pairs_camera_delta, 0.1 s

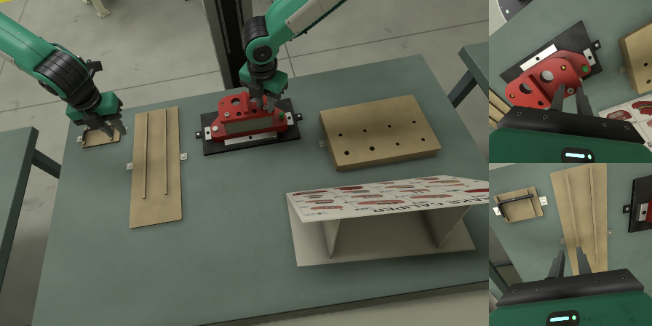R -344 -85 751, 11 45 88, 99 -17 -4, 24. L 57 -157 762, 12 46 88, 84 42 -33, 23. Base. Camera 1541, -11 -45 -89

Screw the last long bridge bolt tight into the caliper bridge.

R: position x=+0 y=+0 z=+0 | L: position x=+5 y=-7 z=-13 rotation rx=+0.0 ry=-0.4 rz=-0.9 | base forward=+0 left=+0 turn_left=+0.0
